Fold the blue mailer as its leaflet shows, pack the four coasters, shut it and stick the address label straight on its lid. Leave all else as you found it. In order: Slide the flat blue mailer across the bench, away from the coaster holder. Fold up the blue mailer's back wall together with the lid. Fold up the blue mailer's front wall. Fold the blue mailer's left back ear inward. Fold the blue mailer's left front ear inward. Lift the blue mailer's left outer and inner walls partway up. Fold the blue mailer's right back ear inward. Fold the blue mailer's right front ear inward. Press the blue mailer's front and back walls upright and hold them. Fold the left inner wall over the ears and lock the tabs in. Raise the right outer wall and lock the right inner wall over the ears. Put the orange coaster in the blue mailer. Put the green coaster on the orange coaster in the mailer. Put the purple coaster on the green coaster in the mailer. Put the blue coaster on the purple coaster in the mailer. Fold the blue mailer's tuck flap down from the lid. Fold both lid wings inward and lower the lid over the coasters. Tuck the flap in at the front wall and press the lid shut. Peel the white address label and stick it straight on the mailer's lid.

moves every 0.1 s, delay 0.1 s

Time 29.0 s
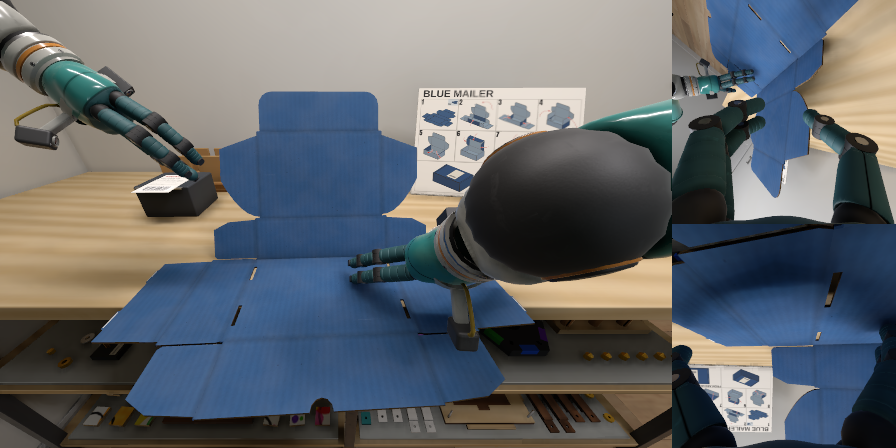C530 R535556314511583555401508508126t500398626i512599631m488602629e600488275 L447524328567574509437550560042t500530646i512471647m488471647e378483257 E500530

R500499501477500499500i500503498 L500506486484472504500
R499500503478500500500 L500504486484471504500
R499502502478500501500i500502498 L501506486483471503500
R500502502477500501500 L501505487483471503500
R500503503477500501500 L501504487483471504500
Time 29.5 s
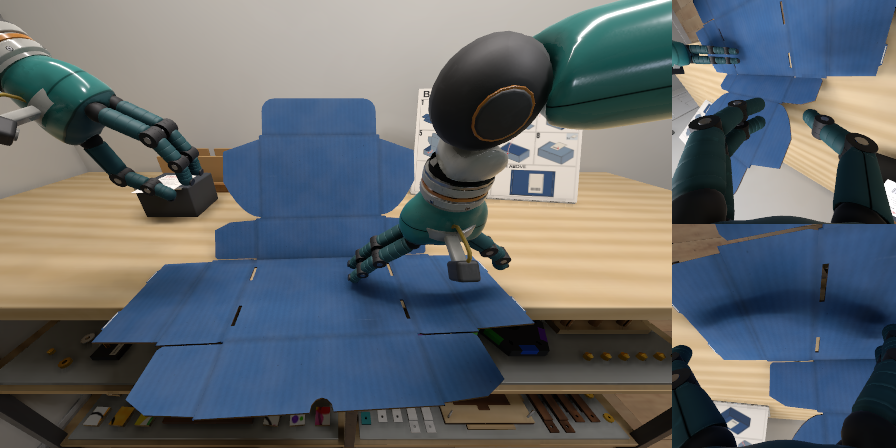C530 R535556314510598516401509505126t500398626i512602629m488602629e597483277 L447526321554582518416554503042t500530646i512471647m488471647e372475250 E500530

R500504504478500501500 L501504487483471504500
R500507503481500501500 L501505487483471504500
R500511502484499500500 L500505487483471504500
R500515501490500500500 L500504487483470503500
R500515500 L500505488484472503500
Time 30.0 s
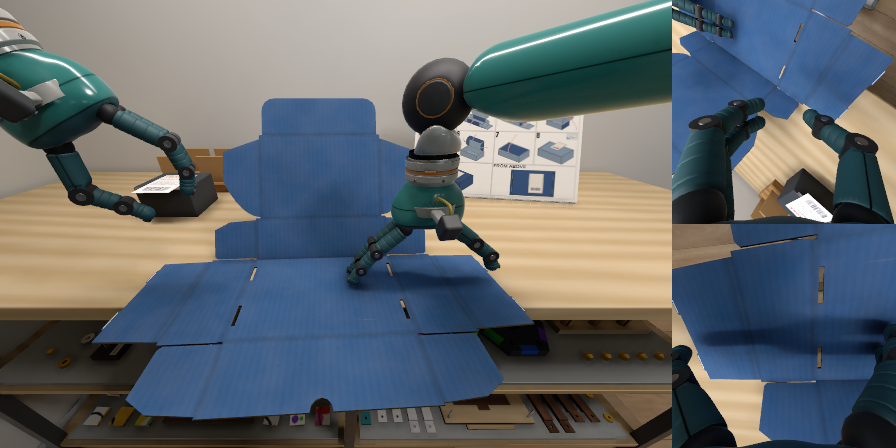C530 R534560315508599489400508502126t500398626i512602629m488602629e590486280 L447528315539590517425542449042t500530646i512471647m488471647e373470251 E500530

R501513499 L501503492489482502500
L501502497495493501500
hold
hold
Rm500498502
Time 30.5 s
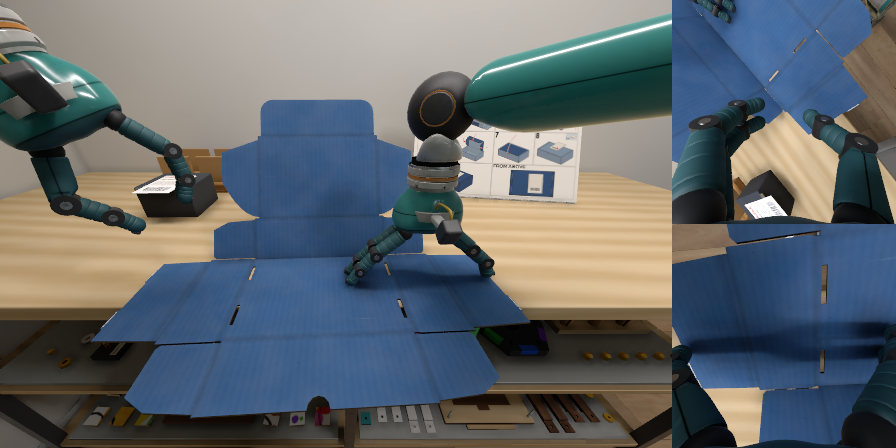C530 R534562315503599490400504502126t500398626i512603628m488604627e591487279 L447529312534593514433535434042t500530646i512471647m488471647e373470253 E500530

hold
Rm500497502
L499499502
Rm500495504
Ri500499501
Ri500499501m500495504
hold
R502507499 L500500502
R502507501i500498502m500494505 L500500504 B498499501
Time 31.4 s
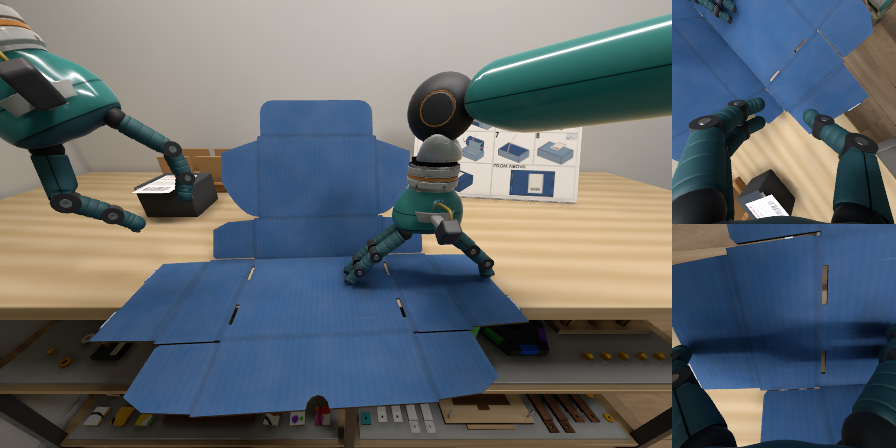C530 R534562315503599490400504502126t500398626i512603628m488604627e591487279 L447529313534593514433535434042t500530646i512471647m488471647e374470253 E500530

R502507504e489498505 L501500508 B494498503
R503507506500501494500i500497502m500493505 L501500510500501500500 B491497505
R503507507500502494500 L501500512e506500509 B489496506
R503507508499502494500m500492505 L501500515500502500500e507500510 B488495507
R505507510499502494500m500493505 L502500517 B487495508
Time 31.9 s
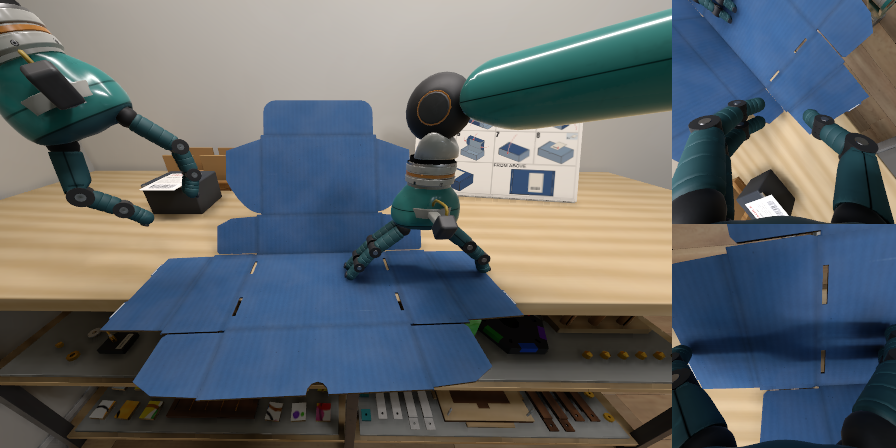C530 R534561320503599490400503504126t500398626i512601629m488603628e589486281 L447529319535593514432535435042t500530646i512471647m488471647e376471257 E500530

R505508510 L502500517500501500500 B487495508
R505508509499501494500 L502500516501501500500 B487496507
R505508508499502494500 L502500515501502500500 B488496506
R505508506i500501500 L501500513 B490496506
R504508505 L501500510 B493497505
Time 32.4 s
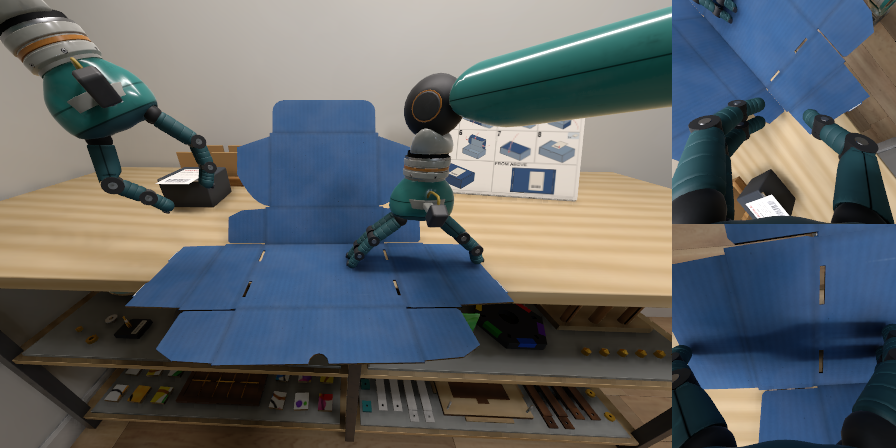C529 R535561325502599490400503507126t500398626i512602629m488602629e586486282 L448529327535593513430535437042t500530646i512471647m488471647e380473262 E500530

R504508503 L501500507 B495498503
Ri500499500
Ri500499500
hold
hold
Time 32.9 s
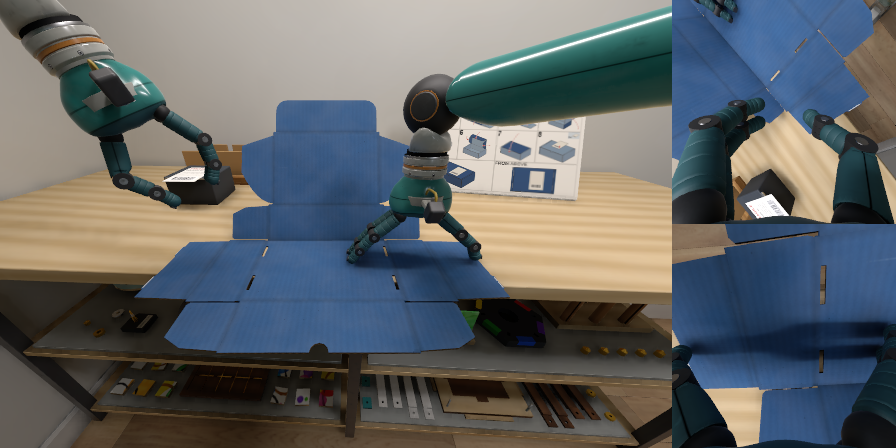C530 R535561326503599490400503507126t500398626i512602629m488602628e586486282 L448529328535593513431535437042t500530646i512471647m488471647e381473263 E500530

hold
R500502500500500500500 L516508483502501508500
R500503501i500501499 L531516466503500516500
Rm500496503 L537519459502491513500
Rm500497502 L535521460501481505500
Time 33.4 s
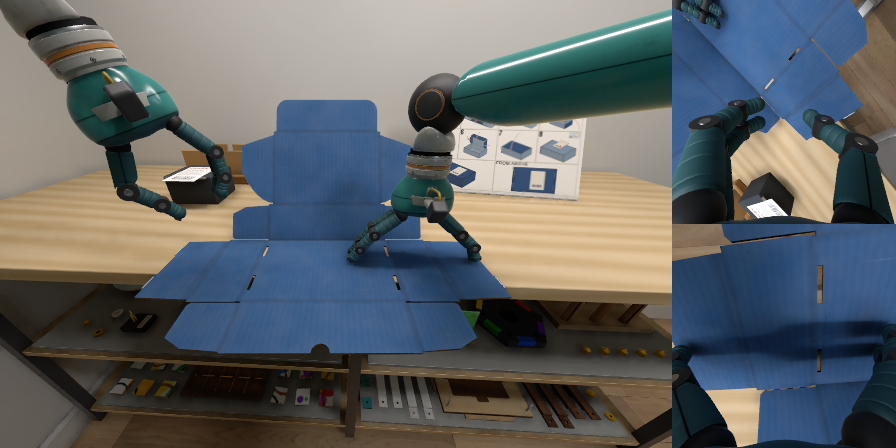C530 R535561327500600490400500506126t500398626i512601629m488600630e586487281 L458534317520596518429527435042t500530646i512471647m488471647e384473266 E500530

Rm500498502 L533524459500477500500
Ri500501499m500498501 L533524459500476499500
Rm500499501 L534524459500475500500
L533525461501476499500
L527533469507480497500
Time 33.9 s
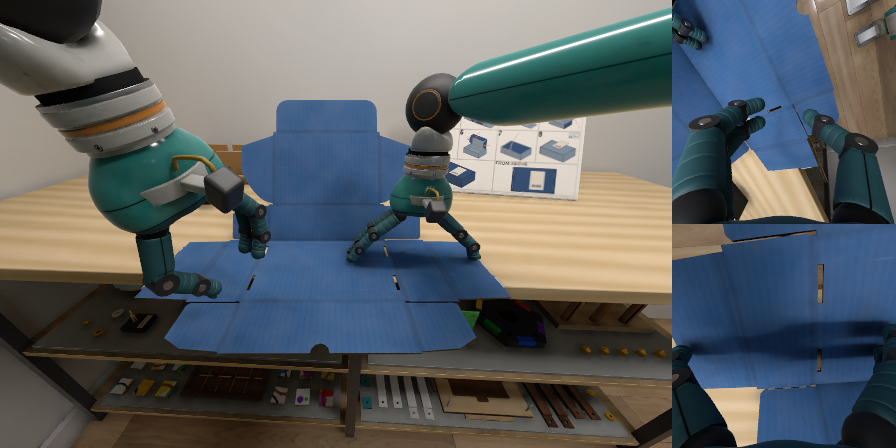C530 R535561327501600490400501506126t500398626i512601629m488601630e586487281 L474545297511596525459528413042t500530646i512471647m488471647e396486273 E500530

Rm500499501 L521540477513486495500
L515533491516493494500
Rm500499501 L510521502515498495500
L504510505510500497500
L501503502
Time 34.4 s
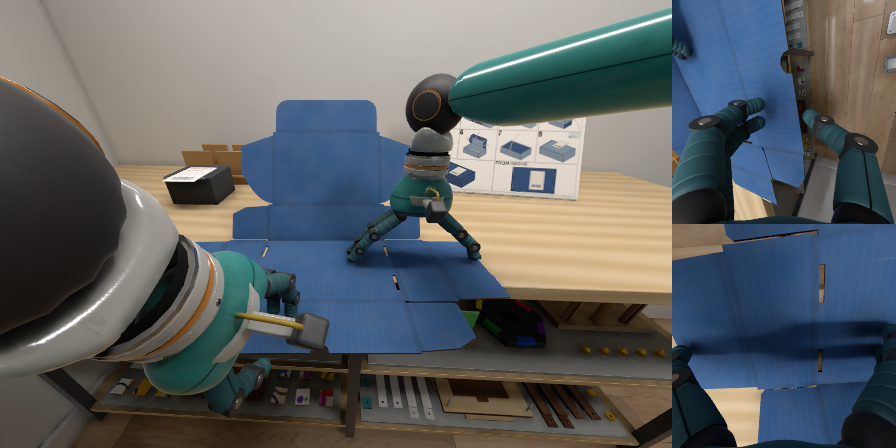C530 R535561327501600490400502506126t500398626i512601629m488602629e586487281 L483560290513587548477550417042t500530646i512471647m488471647e402503270 E500530

Rm500499501
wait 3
L500501501
Ri500502499
L500501500
Ri500501499
hold
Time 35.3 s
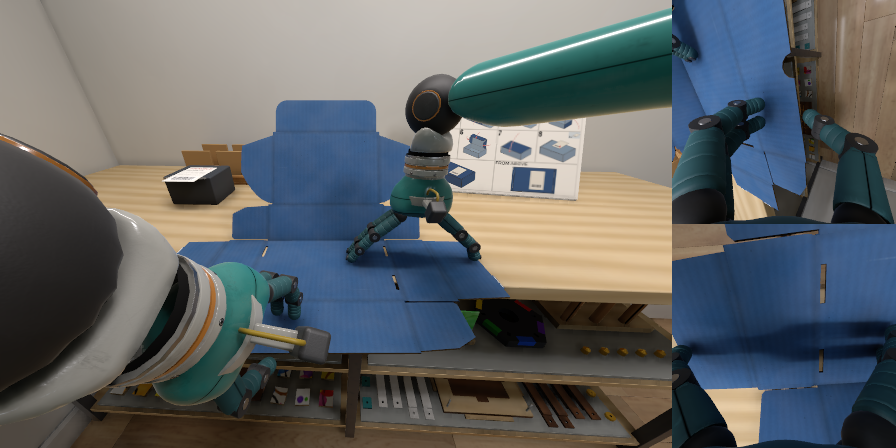C530 R535562327501599490400502506126t500398626i512602628m488603628e586487281 L483560291514586550477552418042t500530646i512471647m488471647e402503270 E500530

hold
R500507499
R500510499 L500500502
R500510499 L500498509e500494503
L500493517500499500500e500489506
L500485517494499501500e502481511
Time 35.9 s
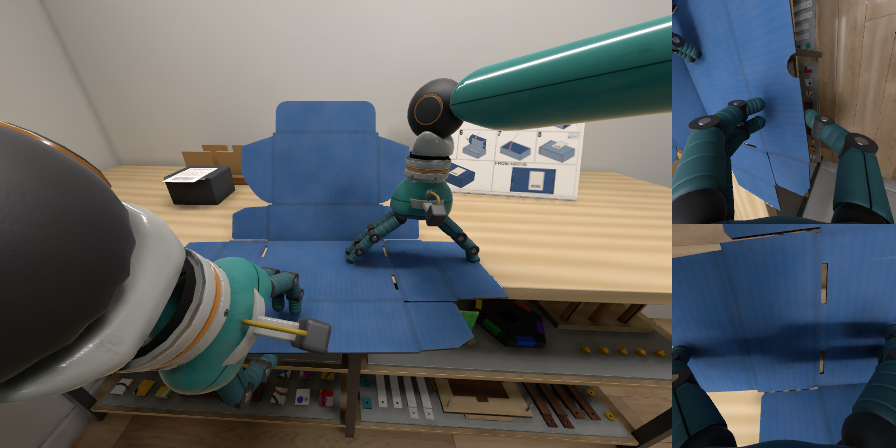C529 R535563327499600491400500507126t500398625i512602629m488603628e586488281 L483559295513586549477550417044t500532646i512471647m488471647e402501271 E500530

L501478513488500503500
L502475515484500504500
Rm500497503 L502476519482500505500t500494499
Rm500496503 L502479523482500505500t500492499
L503483527483500504500t500491498
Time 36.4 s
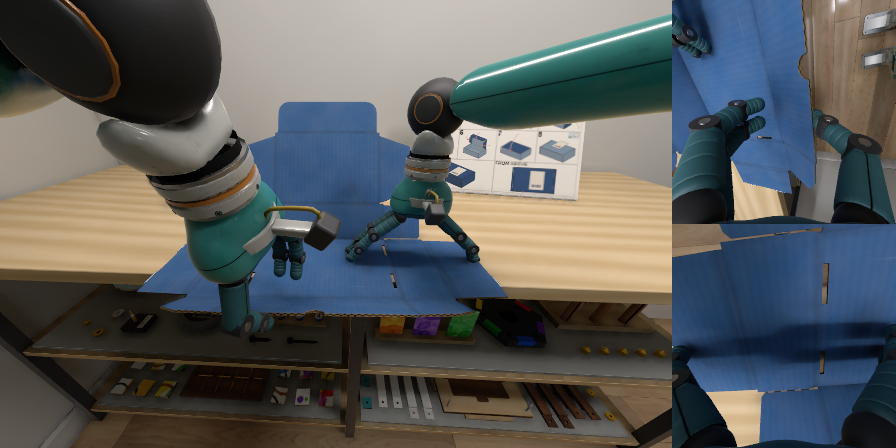C530 R535562327499600491400500508126t500398625i512602628m488604628e586487281 L483548302505598520474521406046t500535646i512471647m488471647e406488279 E500530

L503489529484500504500t500490498
Rm500496503 L503494530485501504500
Rm500496503 L502498530489501502500t500491498
L501502529494500501500
L501506525497500501500t500491499
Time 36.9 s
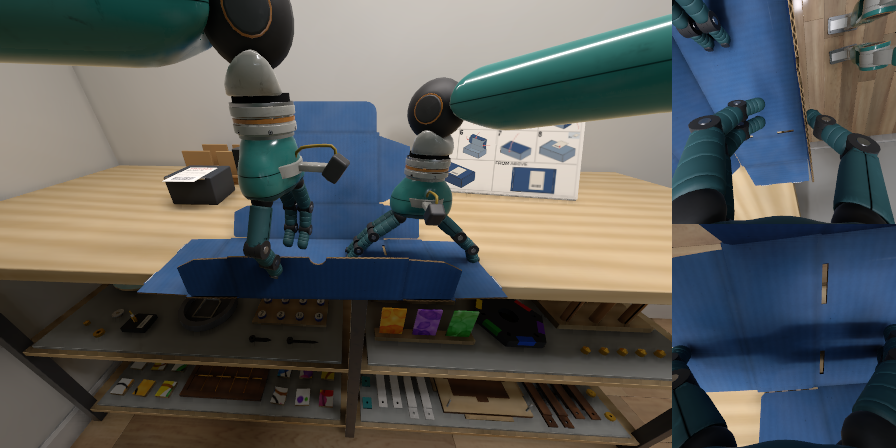C529 R535562327499600491400500508126t500398625i512602629m488603628e587487281 L484547316500600500473500404042t500531645i512471647m488471647e416485284 E500530

L501508522
Ri500501499m500495503 L501509518
L501508513
Rm500495503 L501505508
Rm500496503 Lt500494499
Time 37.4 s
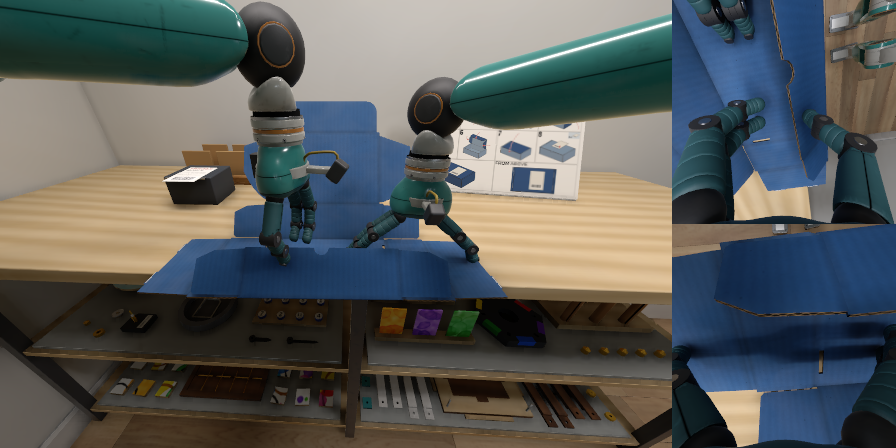C529 R535562327499600491400499508126t500397625i512602629m488602629e587487281 L484550322500600499473499404041t500529646i512471647m488471647e421486285 E500530

Rt500501501
hold
Rm500496503 Lt500494498
hold
Rt500502501i500502499 L500500500
L498492485502501499500t500494499e487494497
L495482470503502499500t500495499
Ri500499501 L486471471504501498500
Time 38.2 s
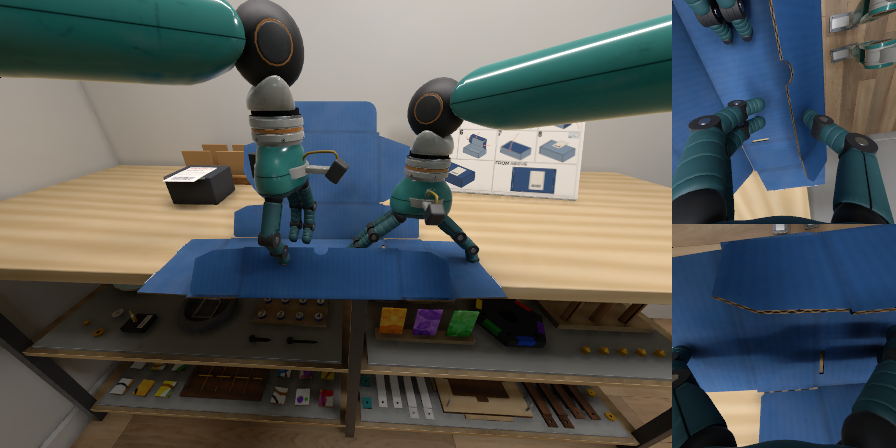C530 R535562327499600491400500508126t500398626i512604627m488603628e586487281 L483547317501600501472501404038t500527645i512471647m488471647e415484283 E500530

Ri500498501 L476468483504498495500t500499500
Rm500495504 L464475500500494487500t500501500
L456487513495491480500t500504501
L452495520493489477500
L453498523492488475500t500504501
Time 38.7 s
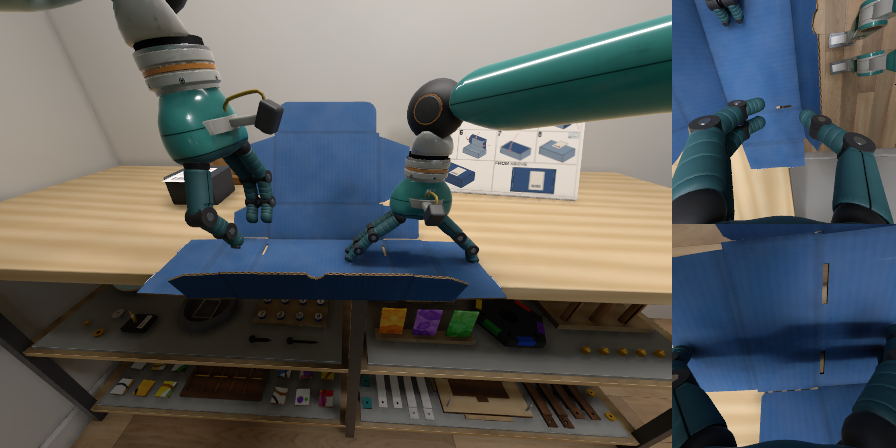C530 R535562327499600491400500508126t500399626i512603628m488603628e587487281 L465535316526596501485505401040t500528645i512471647m488471647e391482270 E500530

Rt500500501m500494504 L458500524492488475500
L464503525491487477500
Rm500494505 L474508526489485479500
Rt500501501m500495504 L483512527488483480500
L488514527488483481500
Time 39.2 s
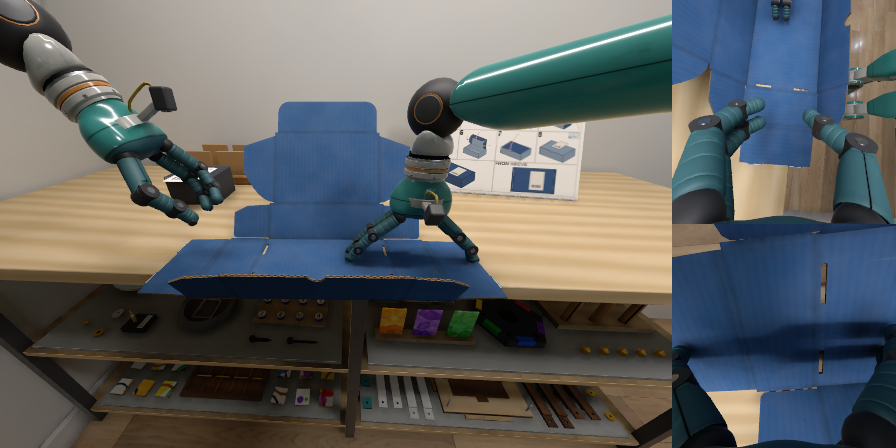C530 R535562327499600491400499508126t500397625i512602629m488603628e587488281 L449538329564577497511488401042t500530646i512471647m488471647e384491262 E500530

L488514527487483482500
L489514527487483482500
L490516527488483482500
L496522526489485484500
L503527524491488488500
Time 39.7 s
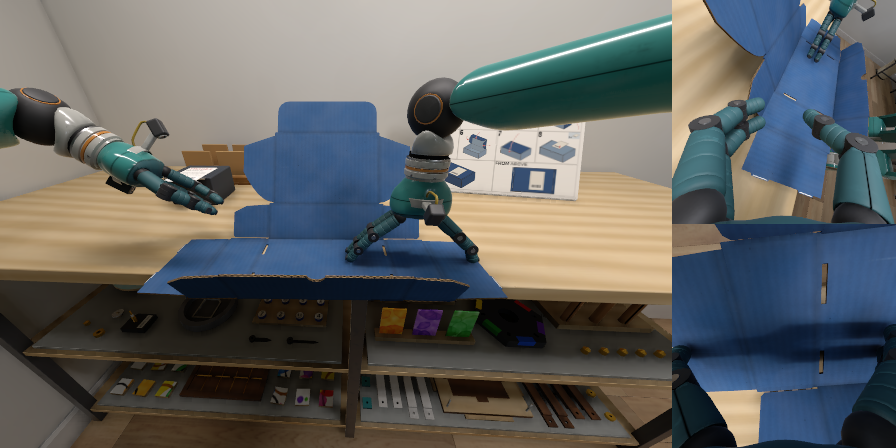C530 R535562327499600491400500508126t500398625i512602629m488603628e586487281 L444544342584554504529461413042t500530646i512471647m488471647e396501267 E500530

Rt500502501 L504519515495493494500
L501507505499498498500
Rt500502501m500494505
hold
hold
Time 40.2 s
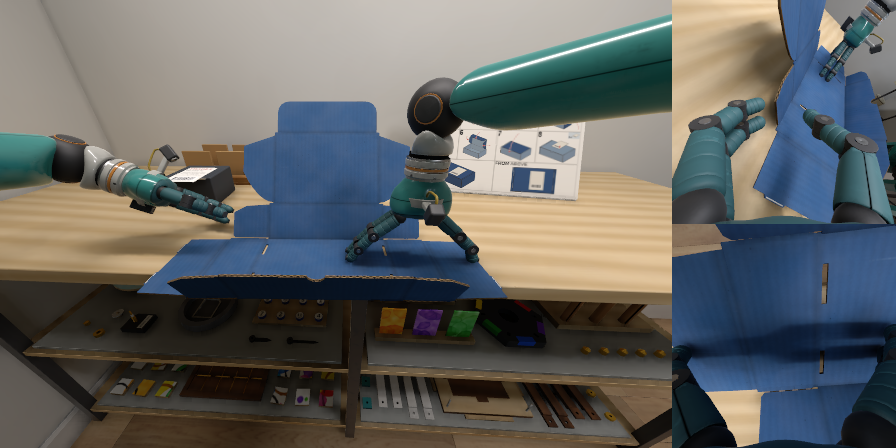C530 R535562327499600491400500508126t500398626i512602628m488603628e586487281 L446550347588546508532453418042t500530646i512471647m488471647e403503271 E500530

Rm500493505 L500501501
L508501500499499500500t500508500i500492500m500492500
L523501499498498500500t500509500i500491500m500491500e494504495
Rm500493505 L528501492e486507487
L521499479499499500500e474509477
Rt500500501 L514496469499498500500e466508469
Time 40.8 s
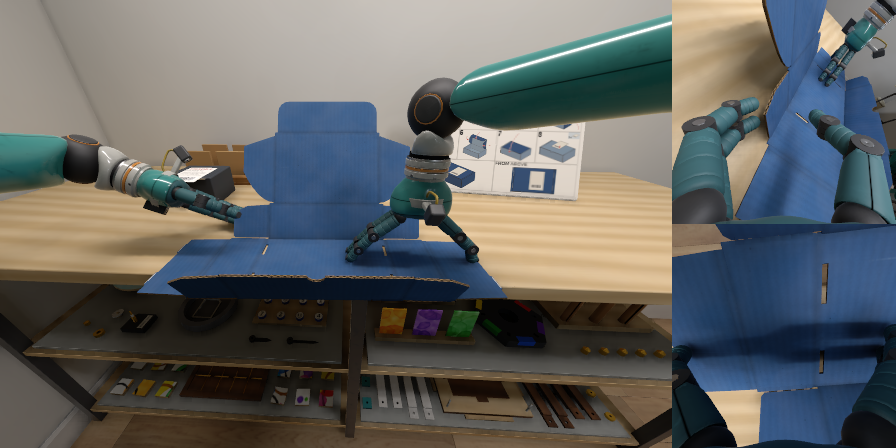C530 R535562327499600491400499508126t500398626i512602629m488603628e586487281 L455550342588547509534452419058t500538646i512463647m488463647e396506265 E500530

L513489468500497500500e466502468
L519488472500495500500e474499473
Rt500501501 L528489478500494499500e482498481
L535492487500493499500e492499491
Rt500502501 L537498496500492499500
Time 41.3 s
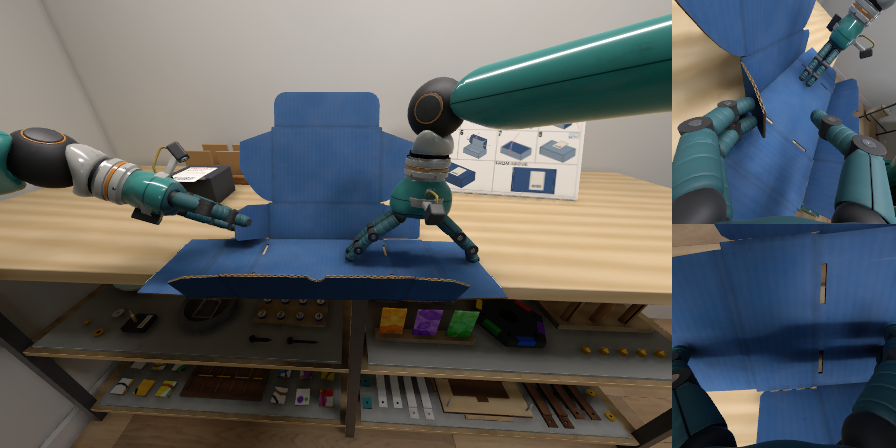C530 R535562327499600491400499508126t500397625i512602629m488602629e587487281 L465545330586547517542452423061t500539646i512461647m488462647e384506253 E500530

L536502505500493499500i500502500
L533508513500495500500
L525509514i500502500
Ri500501499m500495504 L512506508500499500500
Li500501500
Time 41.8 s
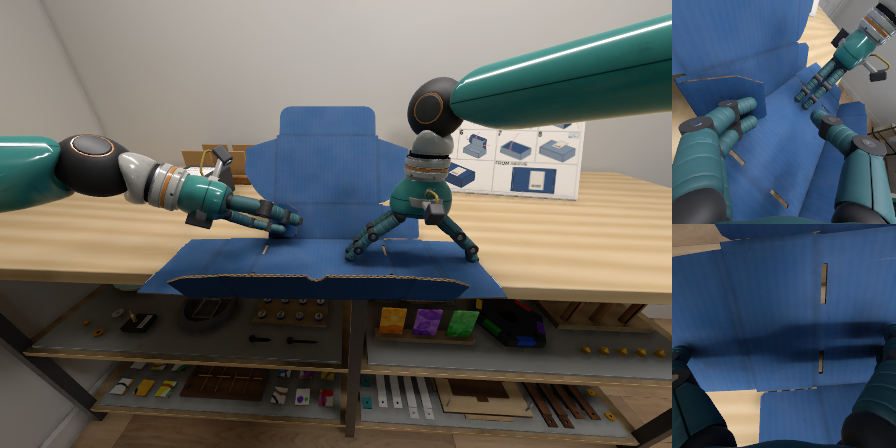C530 R535562327499600491400499508126t500398625i512602629m488602629e586487281 L481547334585547525549452427060t500539646i512462646m488462647e390508258 E500530

hold
L489498496499502500500
Rm500494505 L472492489499504500500
L458491488500507500500i500499500
L451495493501509500500
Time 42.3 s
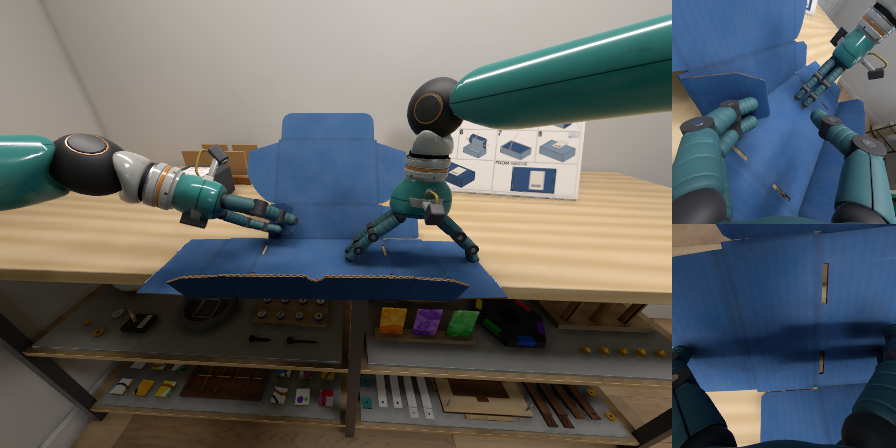C530 R535562327499600491400500508126t500398625i512602629m488603628e586487281 L473545331585547522546452425059t500539646i512464646m488462647e385507254 E500530

Rm500493505 L450500498502510500500e493495495
Ri500501499 L452503499503511500500i500499500e495494499
L461504495509513502500e496497498
L478509486517516504500e496503492
Rm500493505 L489509480524518504500e494504488
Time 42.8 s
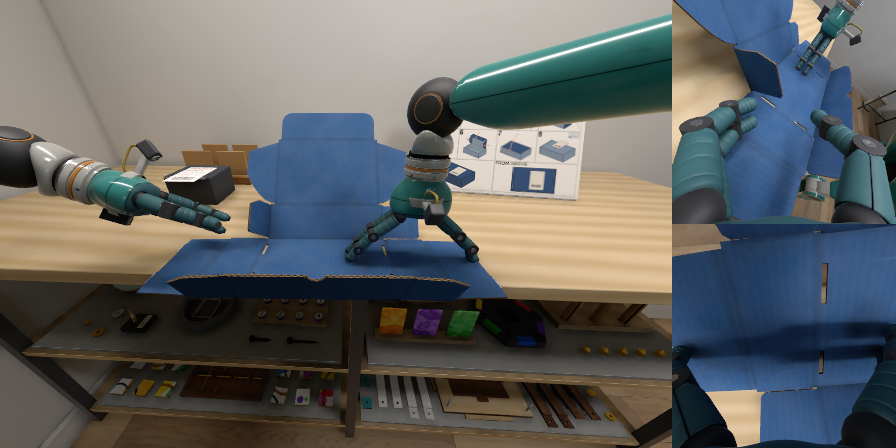C530 R535562327499600491400499508126t500398625i512602629m488602628e587487281 L450546327588547508530461413059t500539646i512463646m488462647e382506251 E500530

L494510478526519504500
L494509478525518504500
L494509478525519505500
L494509478525519505500
Rm500494505 L495510478526519504500
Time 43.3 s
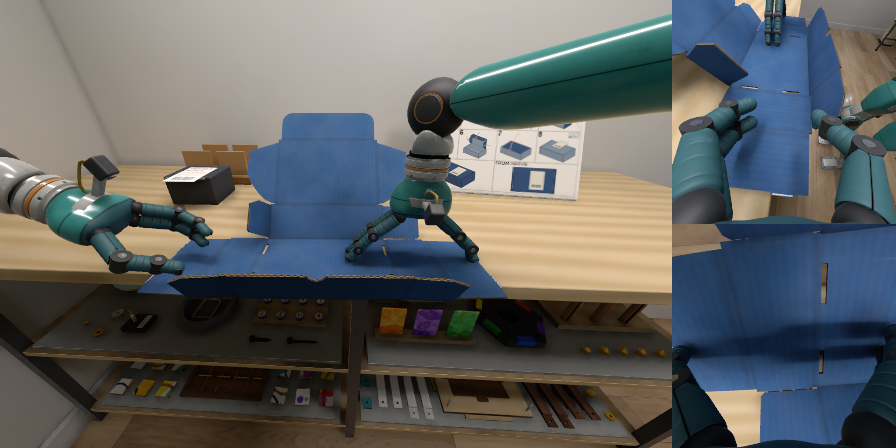C530 R535562327499600491400499508126t500398625i512602629m488602629e587487281 L446551315585552501497507400060t500539646i512463646m488462647e378508243 E500530

L504508481522516503500
L522505488515511503500
L530498502511508502500
L523490520509507500500
Ri500501499 L517484529511508500500
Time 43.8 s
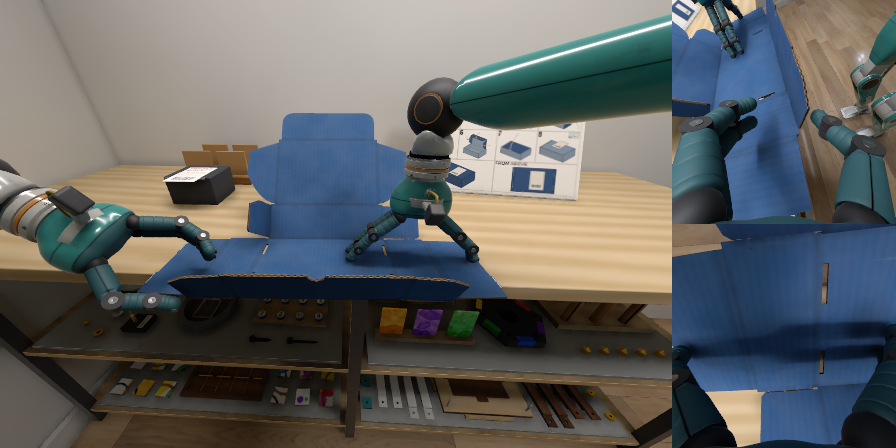C530 R535562327499600491400500508126t500398625i512602628m488603628e586487281 L454551312583556498472539412060t500539646i512463646m488462647e380511244 E500530

Rt500501501m500492506 L517484526517511500500
L522485519522514500500e514498520
L526487511523515500500
L530491505521514500500
L533496498516511499500t500498500
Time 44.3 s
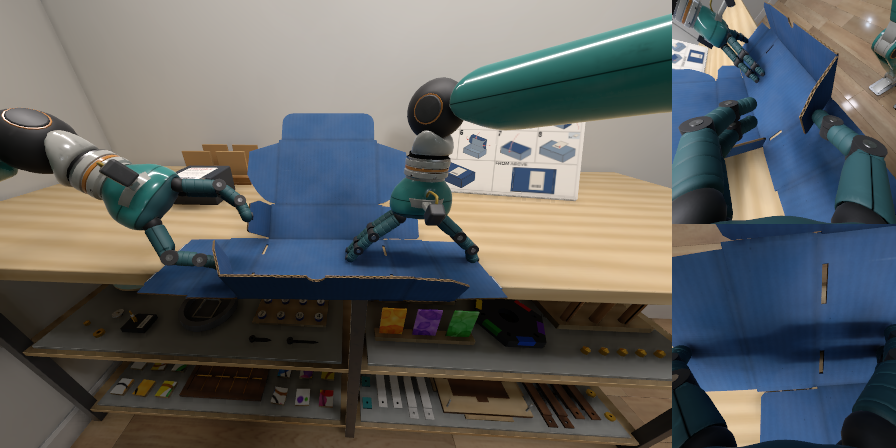C530 R535562327499600491400500507126t500398625i512602628m488603628e586488281 L465545320583556498455564438061t500541646i512463646m488462647e388511254 E500530

L534500491511507499500
L533505484
L525507484t500498499
L512505491
hold
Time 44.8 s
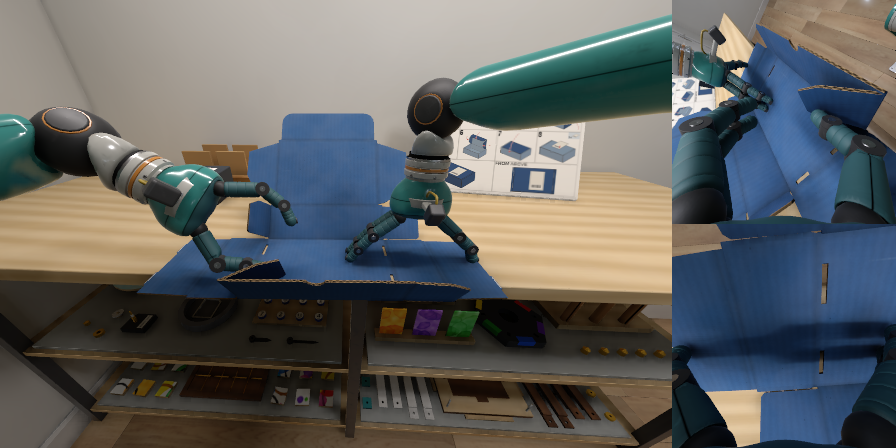C530 R535562327499600491400500508126t500398625i512602628m488603628e586488281 L480546314583556498451572451059t500538645i512463646m488462647e391515253 E500530

hold
Rm500492506 L491499507498499500500
L475496517496497500500t500501501
L461496520491494500500
L454500515484490500500e487486499
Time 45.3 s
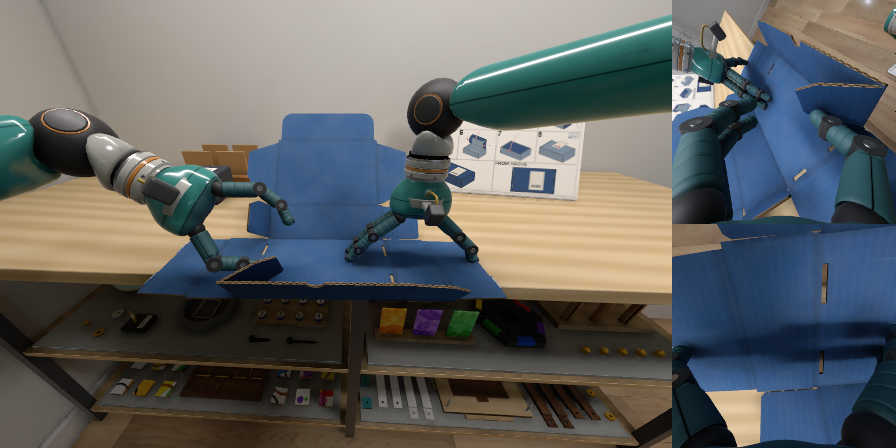C530 R535562327499600491400500507126t500398625i512602628m488603628e586487281 L471545319583556498453568444059t500539645i512463646m488462647e389513254 E500530

L452504509480487500500
L451506506479486501500
L457504499490491500500
L466501487508499500500
L475499478522506500500
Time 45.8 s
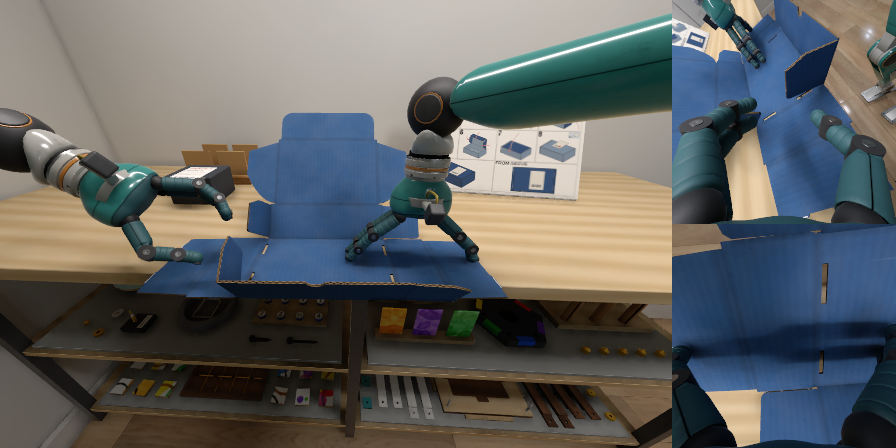C530 R535562327499600491400500507126t500398625i512602628m488603628e587487281 L449546321583556501465553423059t500539646i512463646m488462647e381508246 E500530

L480497476528508500500
L482497476529509500500
L482497476529510500500
L481500477528510500500e489504462
L480505478527509500500e493506462
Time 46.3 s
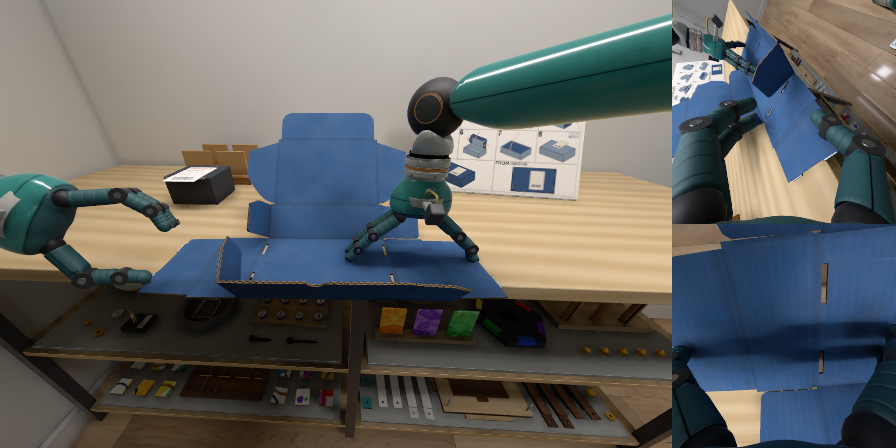C530 R535562327499600491400500507126t500398625i512602628m488602628e587487281 L438544308585551515456583466059t500539646i512463646m488462647e372510225 E500530

L483518483520507500500e501513472
L489534494510503500500e509518488
L495535501
L499518502
L500505501
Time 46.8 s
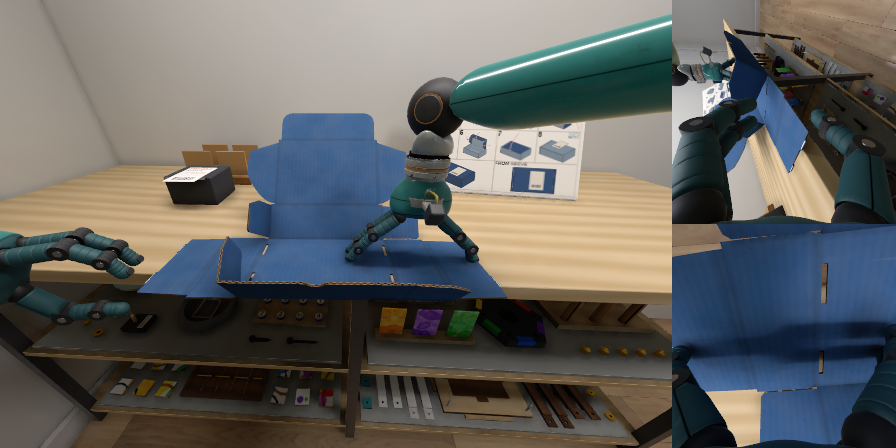C530 R535562327499600491400500507126t500398625i512602628m488602628e586487281 L432556303586547520454588490059t500539646i512463646m488462647e374517218 E500530

L500500501500500500500
hold
hold
L502500508
L505500516
L506500520
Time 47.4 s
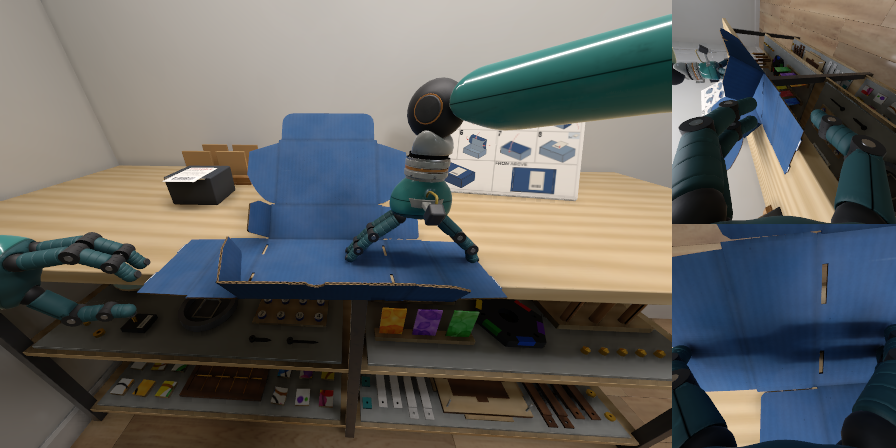C530 R535562327499600491400500507126t500398625i512602628m488602628e586487281 L433556306586547520454588490059t500539646i512463646m488462647e375518221 E500530

L506499517499501501500
L507486511498502507500
L508472505497504514500
L512467501497505517500
L516468500497505517500
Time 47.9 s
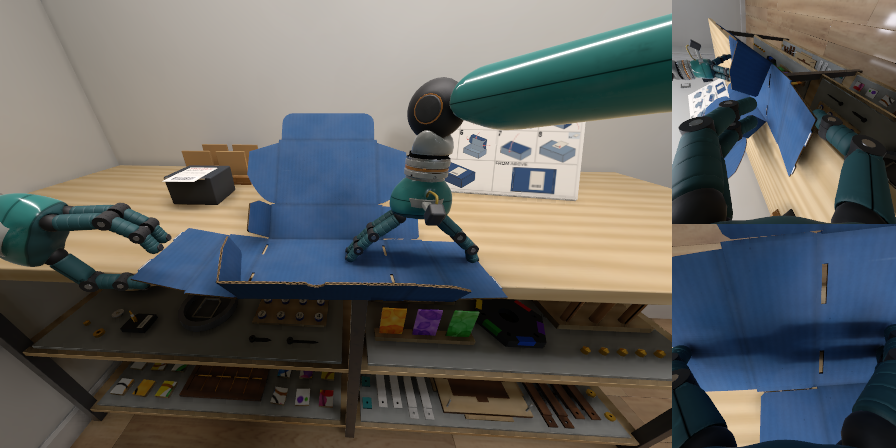C530 R535562327499600491400500507126t500398625i512602628m488602628e586487281 L437547311578561514440579490060t500539646i512463646m488462647e373509231 E500530

L520470500497505518500
Rt500501502 L523473500497504518500
L527475499497504518500
L530478499497505518500
Rt500502501 L532481500498504518500t500499499
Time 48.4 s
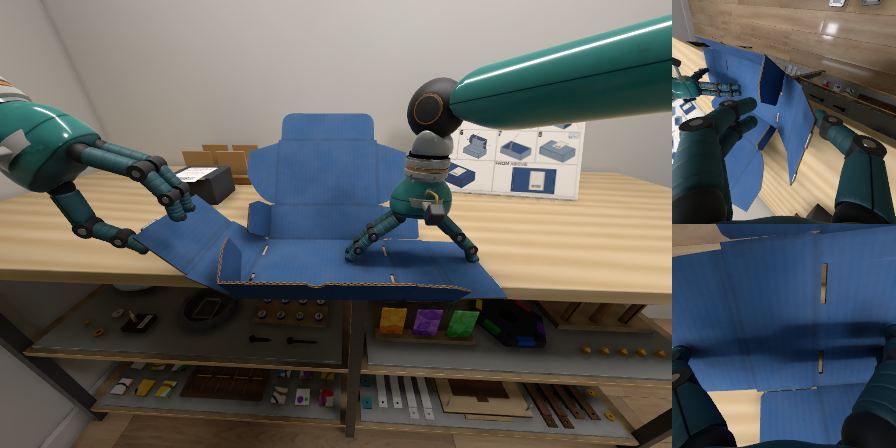C530 R535562327499600491400500507126t500398626i512602629m488602629e586487281 L451532310551586504414551493061t500540646i512463646m488462647e375496248 E500530

L533484500498503518500
L534488500498502517500
L535491500499501516500t500498500
L536495500499500513500
L535498499499500508500
